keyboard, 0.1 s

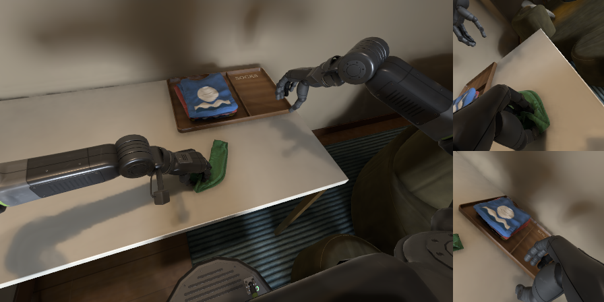R 202 372 475, -11 99 5, -49 -10 87, 43, tips 15 18 124, 21 76 125, 4 76 125, -13 76 122, -28 79 109. L -59 524 280, 8 100 5, -88 10 -47, 20, tips 15 -29 124, 21 -64 125, 4 -64 125, -13 -65 122, -27 -67 109. Base. Head -17 49. Camera 1325, 4 80 60, 100 -5 0

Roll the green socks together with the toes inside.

R> x1 L> r1 k1 j3
